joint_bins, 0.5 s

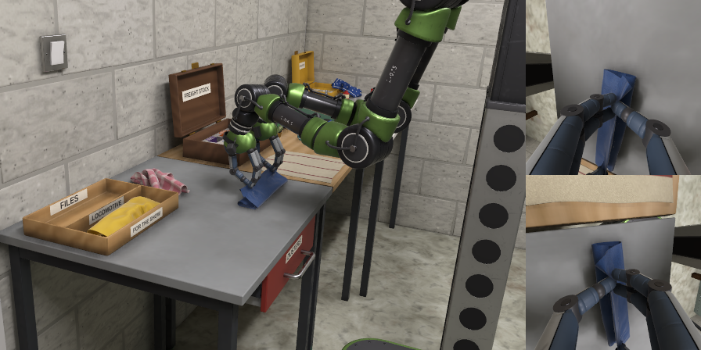R joints -19 11 94 -8 -84 -160, 504 -72 860, -32 1 -95, -95 3 32, 0, tips 0 -5 143, 12 6 144, -12 6 145. L joints -17 11 94 -7 -84 -161, 507 89 861, -31 -1 -95, 95 3 -31, 0, tips 0 6 146, 12 -4 147, -12 -4 147. Torso joints 663. Base. Camera -34 1423 1381, 33 -88 -33, -93 -37 5

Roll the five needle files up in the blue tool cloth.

134 149 88 135 131 124 0 128 128 128 128 128 128 128 128 128 133 150 88 135 130 124 0 128 128 128 128 128 128 128 128 128 128 128 128 128
